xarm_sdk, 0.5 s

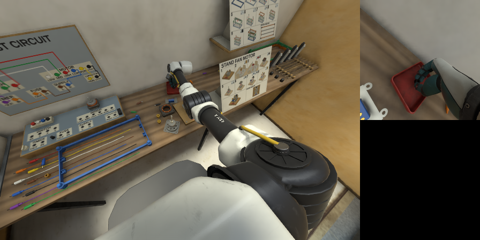R 692 -340 825, -1 0 -100, 99 10 -1, 7, tips 15 35 124, 24 57 125, 6 58 125, -10 42 56, -22 41 51. Base. Head -29 55. Camera 74 -37 1429, 47 -28 -84, -49 -87 2
arm.set_servo_cartesian([691.7, -339.7, 825.0, -179.4, -0.2, 95.8])
arm.set_gripper_position(63)
arm.move_thumb(15.4, 35.2, 123.7)
arm.move_index(23.7, 57.0, 125.0)
arm.move_middle(6.5, 57.7, 124.6)
arm.move_ring(-10.4, 41.8, 56.3)
arm.move_little(-21.8, 41.1, 51.5)
base.move(0.0, 0.0, 0.0)
head.move(-29.1, 54.9)

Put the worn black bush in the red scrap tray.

arm.set_servo_cartesian([691.8, -340.1, 821.9, -179.8, 0.0, 95.8])
arm.set_gripper_position(0)
arm.move_thumb(16.4, 45.2, 120.7)
arm.move_index(22.8, 52.6, 123.9)
arm.move_middle(5.5, 54.7, 123.6)
arm.move_ring(-10.6, 42.0, 55.9)
arm.move_little(-21.8, 42.1, 50.5)
base.move(-0.2, 0.1, 0.0)
